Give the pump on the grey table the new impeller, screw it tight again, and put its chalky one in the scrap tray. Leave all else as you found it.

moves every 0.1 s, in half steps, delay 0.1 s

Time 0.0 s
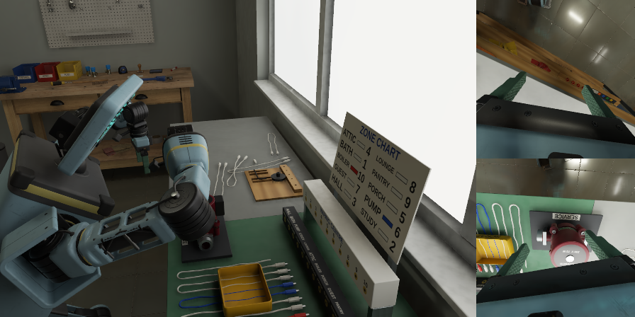C524 R454649502500600500457500590110e467607427 L401655590500600500457500590110e338619628

hold
R500494500e505510505 L500494500e504506501
R500482500e511522511 L500482500e511510503
R500468500e512520515 L500468500e514506505
R499454498e507508517 L500454500e517494502
R498452499e503500518 L499452498e519492501
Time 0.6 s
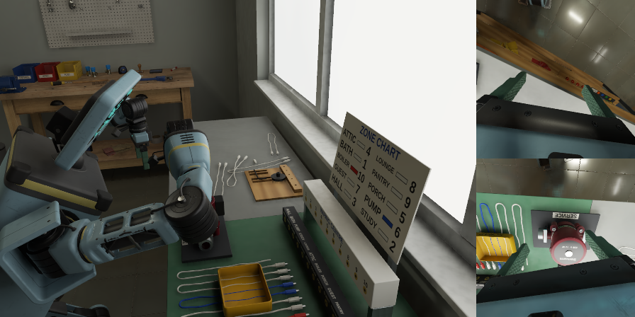C524 R454643502500600500457500590110e469611429 L401650590500600500457500590110e340620629

R499456498e502494516 L499456498e514490498
R502458501499500498500e499486513 L500458500499500498500e510484499
R500460500e499482511 L500458500e510480497
R500462500e498482509 L500460500e512480497
R500466500e498486509 L500466500e509482496
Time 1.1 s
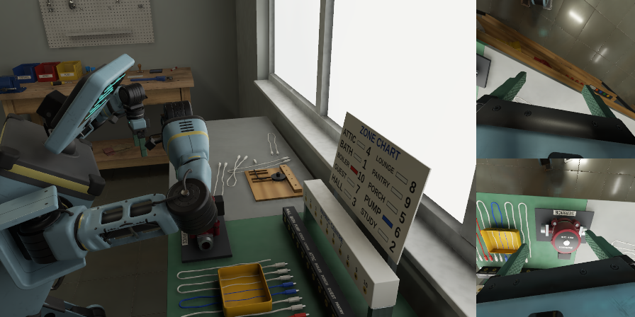C524 R454631502501600500457500590110e469608433 L401637590501600500457500590110e343616628

R500470500e498488509 L501470502501500502500e505478497
R501476502501500502500e497482503 L502476501e498472499
hold
R502502499
R502502499498500501500
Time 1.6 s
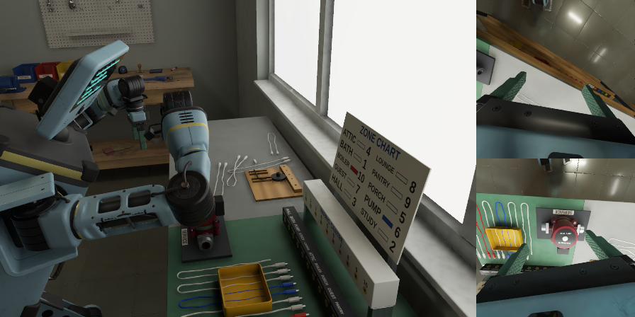C524 R454625502500600501457500590110e469604434 L401631590499600500457500590110e344610628

hold
hold
L509518527500464500460e478484502
L520536553500426500460e464480503
R498500501 L524544566499408498460e470496504
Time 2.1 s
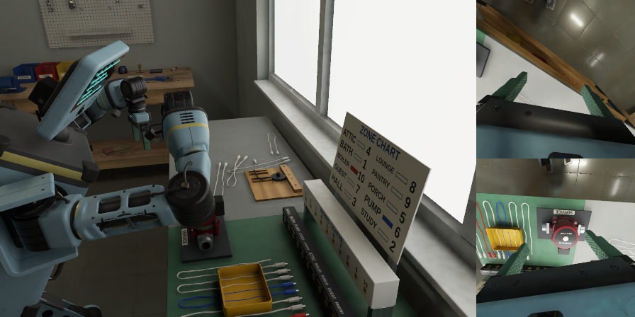C524 R455625502500600500457500590110e469604434 L403634594499600500441499581099e343609628

L527548569499404498460e482510501
L527548571500402500460
L527548571500402500467
L525552572500402500500
L525548572499400498500
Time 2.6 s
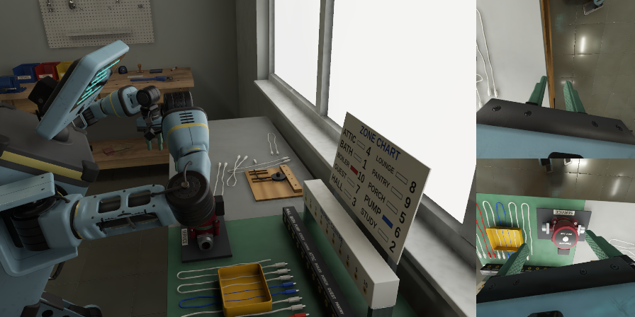C524 R454625502500600500457500590110e469604434 L410647613499600500400499502030e338611628

L527548569499402498500
L526548568500404500500e510512499
L522542560500416500500e512508499
L519530547502434499500e512506499
L511518526502462499500
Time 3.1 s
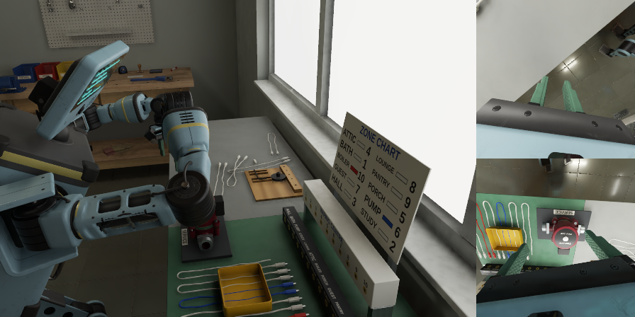C524 R454625502500600500457500590110e469604434 L417660631500600499434499425030e341615628

hold
L500498500499500498500
hold
L500500500
B500502497
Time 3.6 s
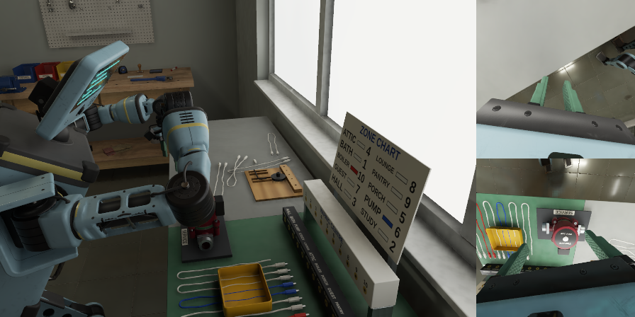C524 R454625502500600500457500590110e469604434 L417661633500600500442500419030e341616628

B501505493
B501509487
R501500502 B501513482
B502517477
B503521473
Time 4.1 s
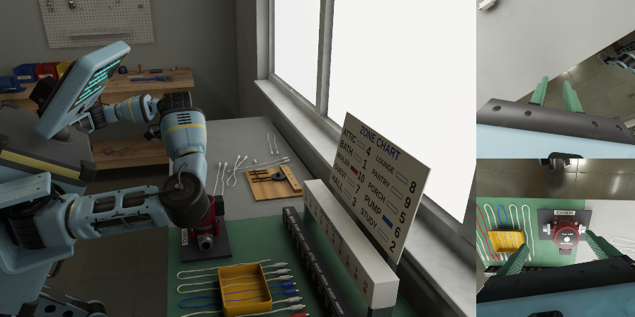C524 R454625501500600500461500592110e466604433 L423661633500600500438500421030e346616632

B503524469
B504526464
B504528460
B504531457
B505533455
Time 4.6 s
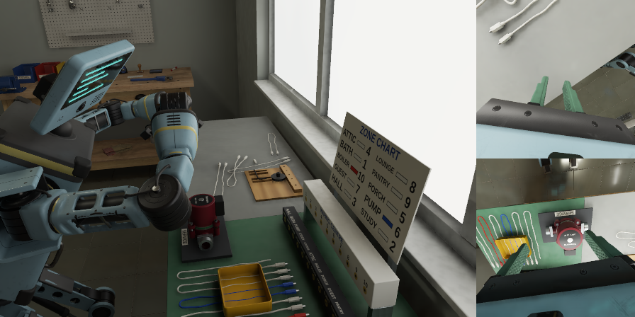C524 R452625500500600500473500596110e455604431 L439661635500600500428500430030e361616643

B505535452
B505536450
B506537449
B506538449
B506538448
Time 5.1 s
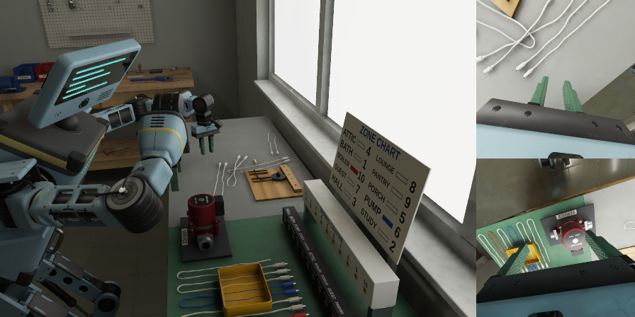C524 R449625498500600500492500600110e439604430 L461661633500600500416500445030e386616656

B506538448
B506537449
B505536451
B505534453
B505532455
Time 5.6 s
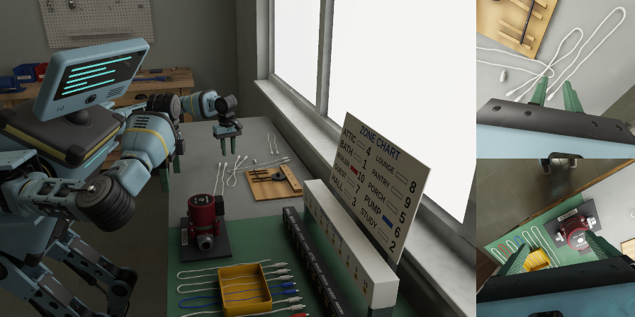C524 R446625498500600500511500599110e423604432 L484661628500600499407500462030e415616664

B504530458
B504528461
B504526465
B503523470
B502520474
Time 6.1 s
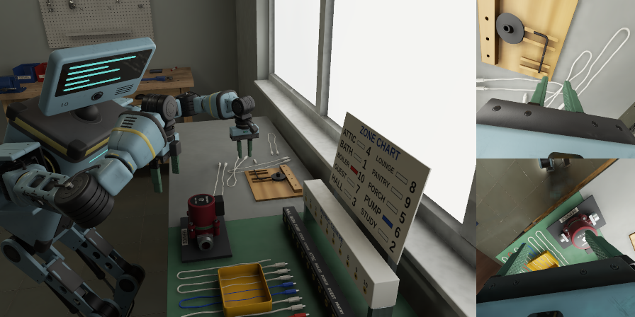C524 R443625497500600500526500596110e410604436 L501661620500600499403500477030e438616666

B502516478
B501512482
B501508488
B501505493
hold
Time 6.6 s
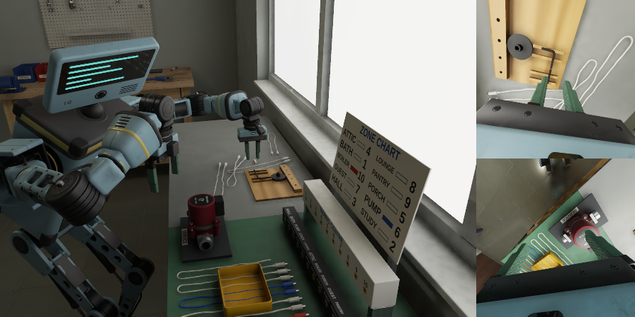C524 R442625497500600500533500594110e404604439 L507661616500600499401500483030e450616666

hold
hold
hold
hold
L510528508
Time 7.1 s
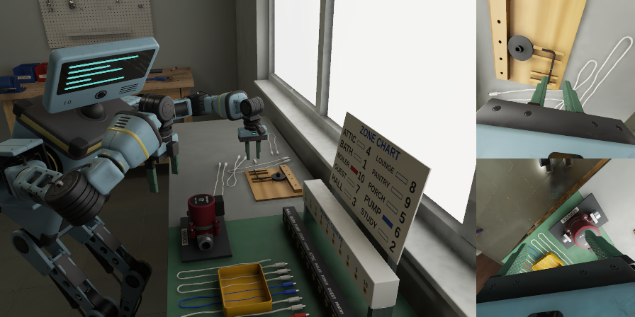C524 R442625497500600500533500594110e404604439 L508661615500600499401500484030e451616666

L520554513502502499500
L515572510
L505576505
L500566500
L500548500
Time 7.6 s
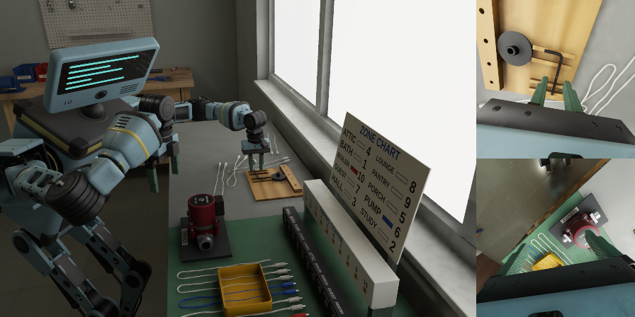C524 R442625497500600500533500594110e404604439 L510677617500600500401500485030e451621665

L500526500
hold
hold
hold
L500500500500500500470
hold
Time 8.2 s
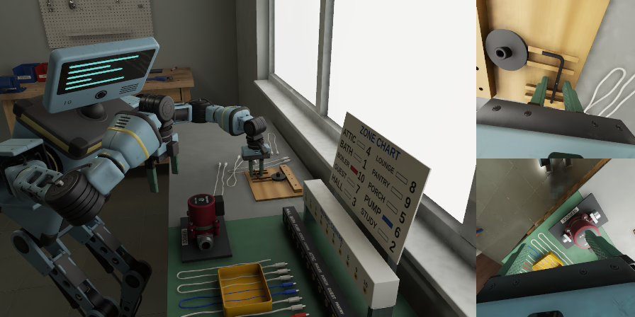C524 R442625497500600500533500594110e404604439 L510682617500600500401500485030e451623665

hold
hold
hold
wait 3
R516482514518504483460e478480479 L500460500e500502500
R530466529536508466460e455468462 L497422495498500501500e502468501
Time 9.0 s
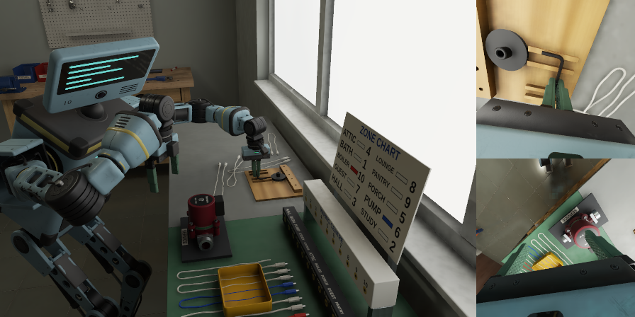C524 R442625497500600500533500594110e404604439 L510682617500600500401500485004e451623665

R533456533543508458460e456490460 L484406469492506500500
R535456532545508459460e467514467 L471408437484514500500
R535456532544508462460 L459432409476518502500
R532460529541506466466 L452452391469522502500
R519476518525504479500 L446462384467524500500
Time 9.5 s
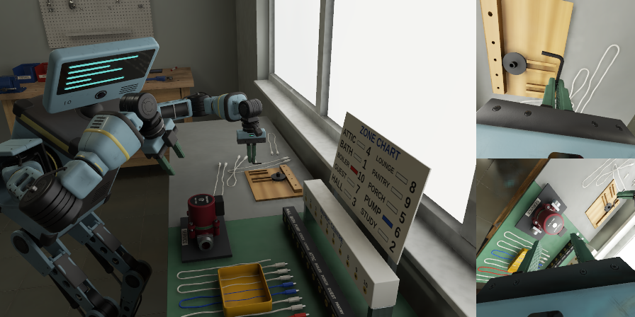C524 R451614505535587534532454583050e394603430 L505661605499599489400498493004e452616665

R505492505 L446462384467522500500
L446460384467522500500e517500477
L446460384467524500500e518500475
L444460382467524499500
L444460384467522499500
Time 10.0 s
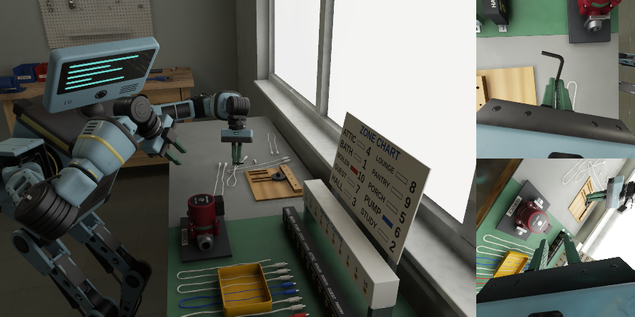C524 R453611508544579543528443577030e392606428 L490650573493592460401500516004e456617659

L447458386467522499500
L447458386467522499500
L444460384467522499500e526510443
L445458386467522499500e525508439
L447458392468520498500
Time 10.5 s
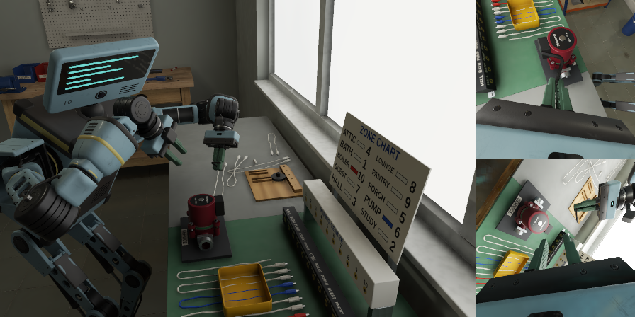C524 R453611508543579543528443577030e392606428 L474639541483575437407509535004e462620646

L451462399470518498500
L460468418474516496500
L470476440481512499500
L484486469489506499500
L496496491
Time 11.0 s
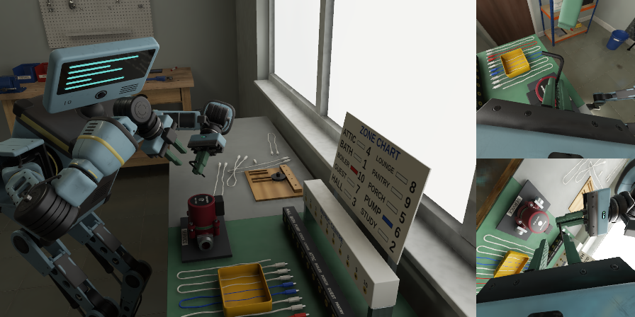C524 R453611508543579543528443577030e392606428 L462629517473558424414520546004e467624630

hold
hold
R513520517500498500500
R526540535498498501500
R529548538
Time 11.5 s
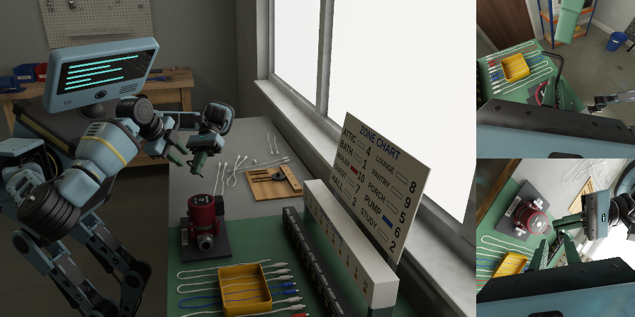C524 R455614510543579543528443577030e393607429 L461629516472557423414522547004e467624629

R525544531
R512528515
R503508505
hold
hold
R500500500500500500470
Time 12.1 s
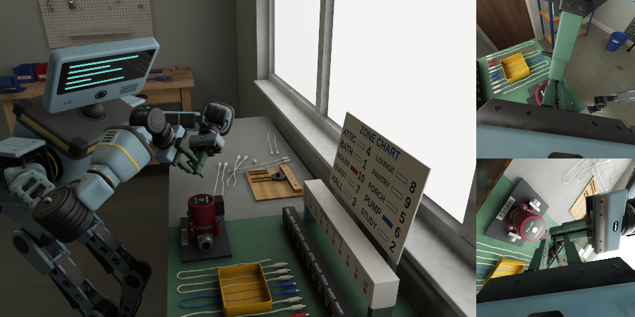C524 R459621516543580543528443578030e398611433 L461629516472557423414522547004e467624629

hold
hold
hold
hold
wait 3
L500500500500500500536
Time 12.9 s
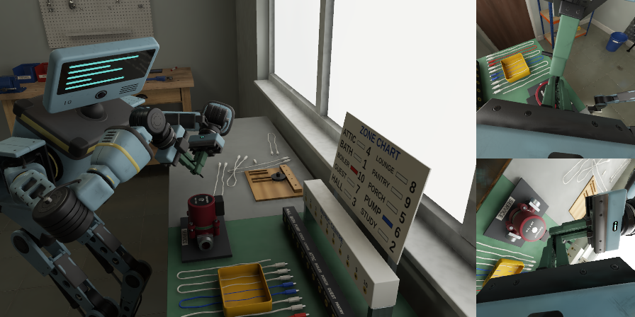C524 R459621516543579543527443578004e398611433 L461629516472557423414522547004e467625629

hold
hold
hold
hold
hold
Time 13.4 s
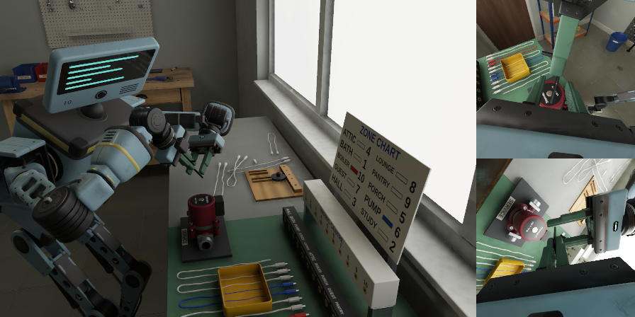C524 R459621516543580543528443578004e398611433 L461629516472557423414522547040e467625629

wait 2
L504490514
L512472538
L520464561502506491500
L521470573505514472500e490472546
R505500497507518511500 L518486576508526452500e489470544
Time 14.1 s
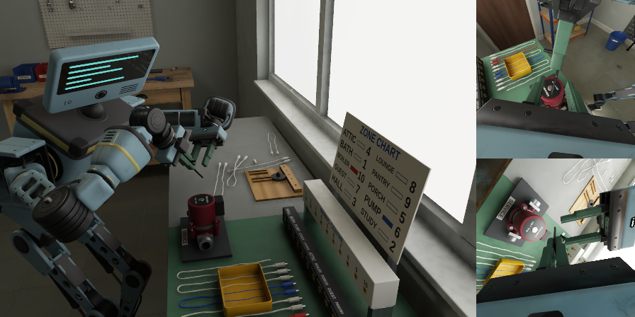C524 R459621516543580543527443578004e398611433 L464624523473558423416524548040e466623634

R511500493518552530500 L514504577511536439500e487476543
R514500492526576543500 L511520574513542432500
R516500492527584547500 L510526570517546431500
R516500492526586545500 L509530566520548435500
R516500492525586541500e512480515 L511528563523552438500
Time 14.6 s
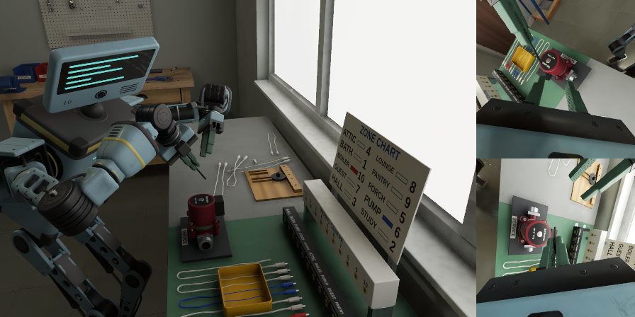C524 R462621514539585536574448542004e401608436 L468625544487577437460554574040e463617646

R516500492525588539500e510478514 L510528561525554439500
R516498490525590539500e513476517 L508526560528554443500
R516500490522590538500 L508526562531556446500
R516500492521590534500 L510526561532558450500
R516500492519592532500 L510524560534556456500
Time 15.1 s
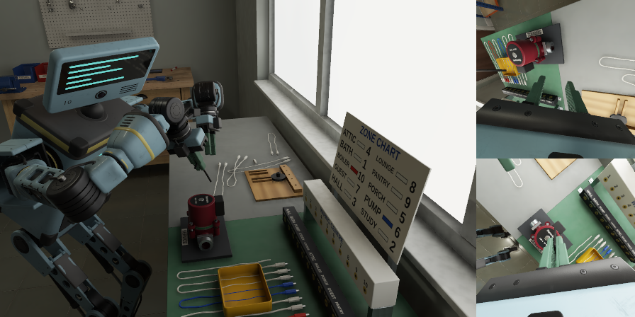C524 R467621511532591527589481458004e405602440 L470633561508591459532537588040e459614653

R516498492517594533500 L509520556535554460500
R514500492516594531500 L505516542527540470500e488490518
R514500492515594527500 L503508520515518486500
R516498490513596526500
R516500492511596526500
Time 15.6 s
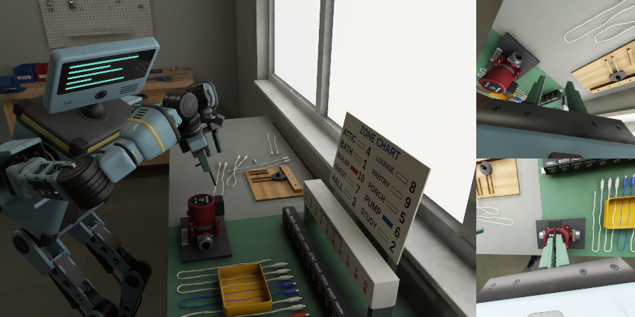C524 R471621509524595518524512404004e408597446 L473637573524594476570500571040e456613658

R516500492511596524500
R516500492508598523500
R518498491508598521500
R520500490505598519500
R520506490503600518500e510484530
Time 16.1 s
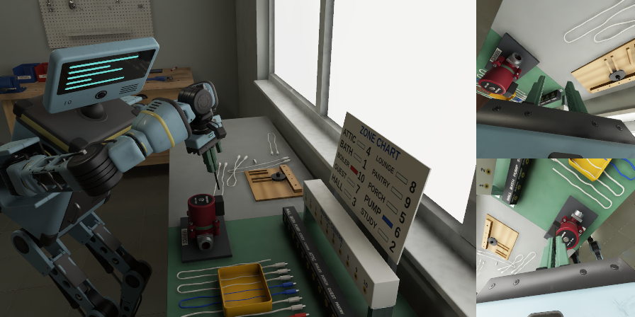C524 R476621506514599509435516425004e412593454 L473637573524594476570500571040e456613658

R516510492500600516500e510484530
R511514495500598515500
R507518496498598515500
R502534499497582511500e504492515
R495562503498554507500e498506494
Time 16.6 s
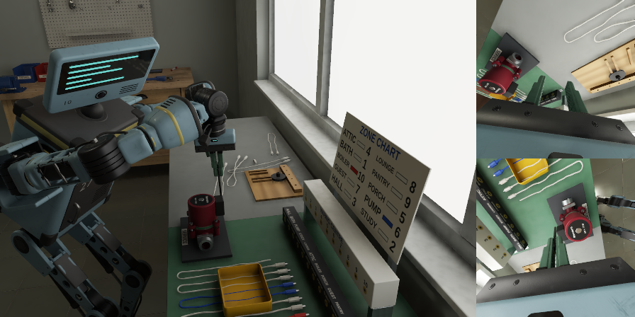C524 R480625504503600502400503509004e416590462 L473637573524594476570500571040e456613658

R489574505499528502500e502522485
R489570505
R493548506
R497522503
hold
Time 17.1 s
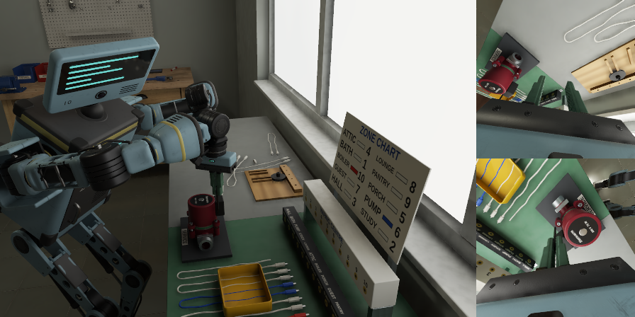C524 R478641505501600500406501535004e416595459 L473637573524594476570500571040e456613658

hold
R491506504501500502500
R485514506
R488518503
R496516501
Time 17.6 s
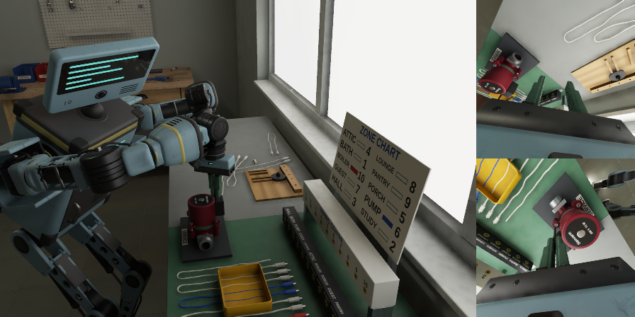C524 R476643506500600500406500535004e415596458 L473637573524594476570500571040e456613658

R500514500
R502512501
R500512500
R500512500
R500508500
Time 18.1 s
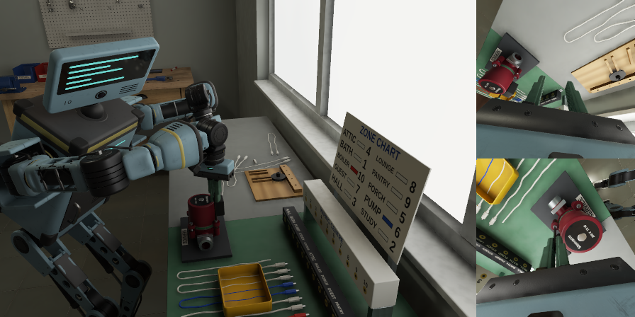C524 R475647506500600500406500535004e416598458 L473637573524594476570500571040e456613658

hold
L500500500
hold
R500502500500494500500
R498502501500454500500
R496502501500410500500
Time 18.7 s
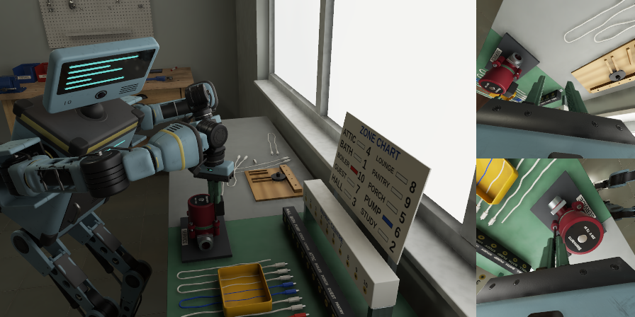C524 R475648506500600500406500533004e416598457 L472637573524594476570500571040e456613658

R494502500500390500500
R493502498502386499500
R495502497502386501500
R495502495501386502500
R497502495500386500500
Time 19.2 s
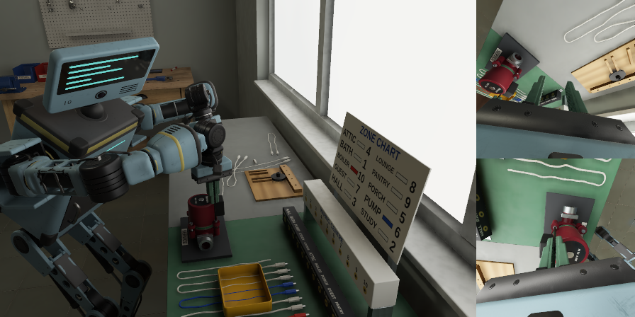C524 R474648506500600500419500441004e415601456 L472637573524594476570500571040e456613658

R497502495500388500500
R498502494500388500500
R500502494501386502500
R500502494501386502500
R500502494500386500500e499498498
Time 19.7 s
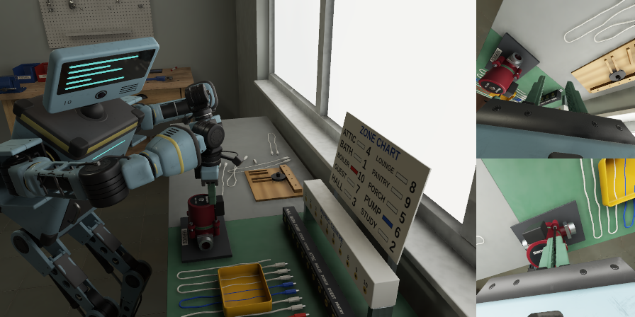C524 R474647505500600500513500401004e415603455 L472637573524594476570500571040e456613658

R503502495500386500500
R503502495501388502500
R505502497501388502500
R505502497500386500500
R504502499500386500500
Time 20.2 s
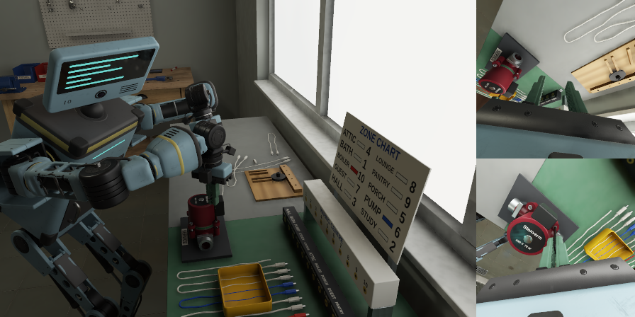C524 R475647504500600500593500464004e415604455 L472637573524594476570500571040e456613658

R504502499500386500500
R504502501500388500500
R504502501498388501500
R503502503498386501500
R503502503501388502500
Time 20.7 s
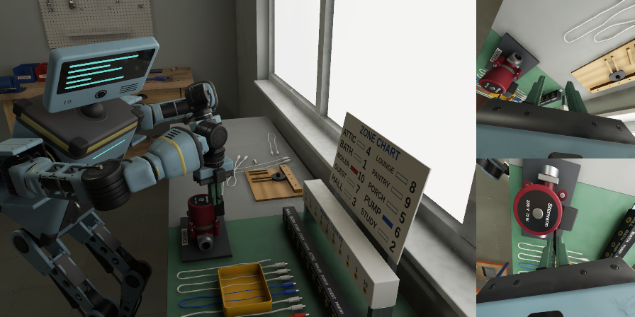C524 R476647504501600500576499565004e416605456 L472637573524594476570500571040e456613658

R501504504501386502500 L500500500
R501504504500388500500
R499506504500386500500
R499506504501394502500
R499506502499436502500
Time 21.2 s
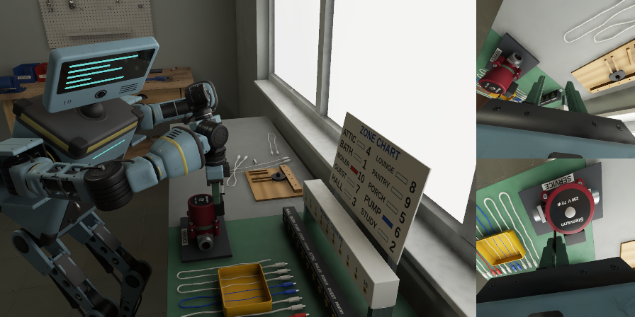C524 R476647505501600500479500598004e417606457 L472637573524594476570500571040e456612658

R498506501500476500500
R500506500500496500500
hold
hold
R500496500
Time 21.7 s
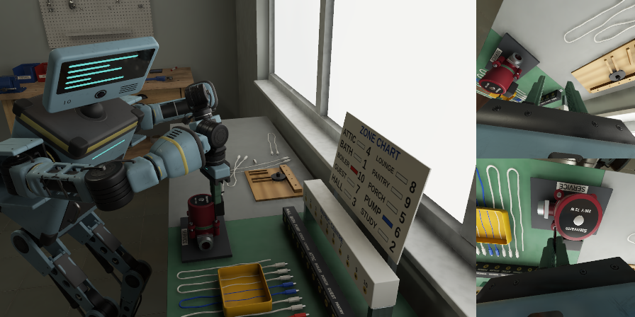C524 R476647506500600500451500587004e417606458 L472637573524594476570500571040e456613658

R500488500500510500500
R501486498500550500500
R501492496500594500500e500488500
R501498496500612500500e497488497
R500498494500616500500
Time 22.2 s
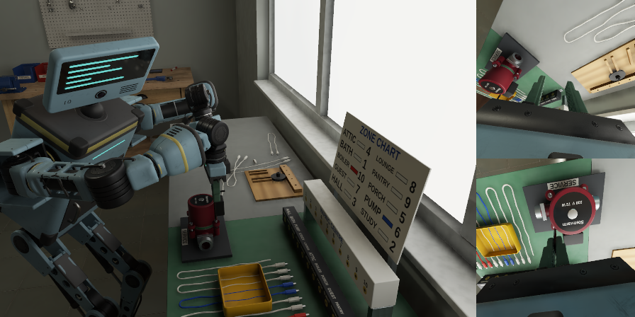C524 R476645505500600500487500599004e417605458 L472637573524594476570500571040e456613658

R498498494500618500500e494476493
R497502495500616500500
R497498497500616500500
R497502497500616500500
R495500497498614501500e495486497
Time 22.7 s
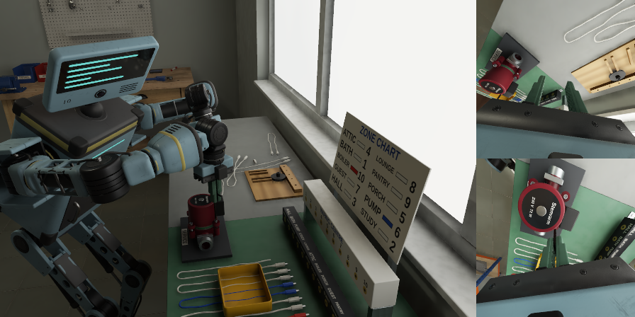C524 R476645504500600500582500557004e416601456 L472637573524594476570500571040e456612658

R493500498498612501500
R494498500500612500500
R496498501500612500500
R497500503500612500500
R497500505500610500500
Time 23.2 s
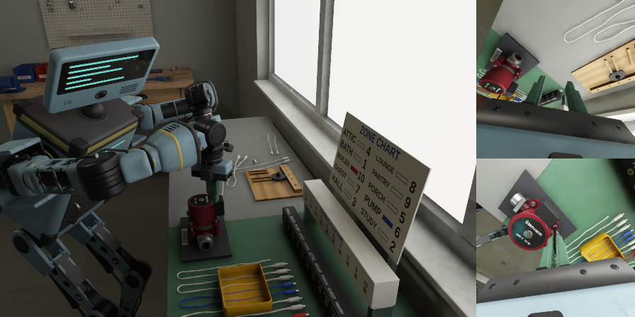C524 R474645504500600500589500455004e414598455 L472637573524594476570500571040e456613658

R495500505500612500500
R497500505498616501500e497484503
R499500504498618501500
R500500506500616500500
R500500506500616500500
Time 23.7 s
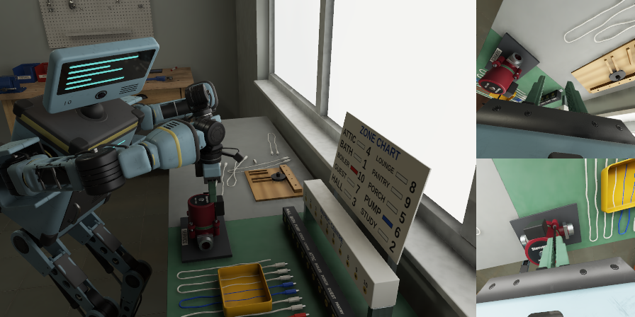C524 R474645505500600500503500400004e414595456 L472637573524594476570500571040e456613658

R502500506500616500500
R503500505498618501500e498482509
R505500503498618501500
R505500503500618500500
R505500503500616500500
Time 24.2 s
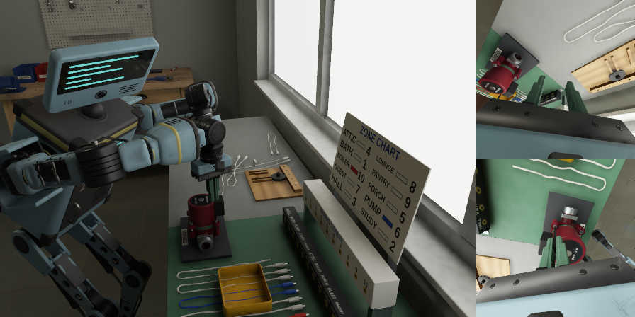C524 R474646506500600500412500453004e414592458 L472637573524594476570500571040e456613658

R504500501500582500500
R502504499500534500500
R500508500
R500510500
R500508500500500500500
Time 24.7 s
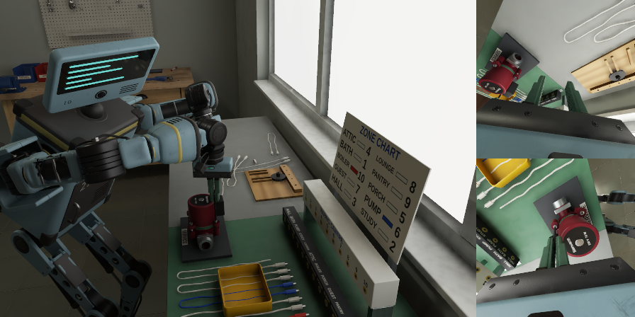C524 R475646507500600500400500510004e414590459 L472637573524594476570500571040e456613658

hold
hold
hold
R498500499500452500500
R496500499500402500500
